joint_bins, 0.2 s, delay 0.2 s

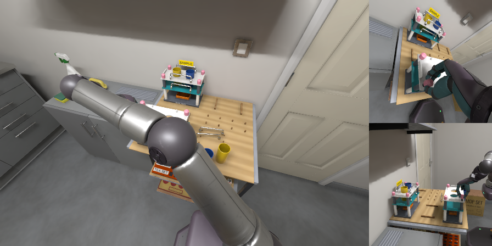R joints -66 51 12 41 -47 98 101, 384 535 1060, 2 -3 -100, 86 -50 3, 15, tips 15 30 124, 24 59 125, 6 61 125, -10 43 55, -22 42 51. Torso joints 633. Base. Camera 17 179 1516, 64 19 -75, 28 -96 0

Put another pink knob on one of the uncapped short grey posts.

128 129 128 129 128 126 129 0 128 128 128 128 128 128 128 128 128 128 128 128 128 128 128 128 128 128 128
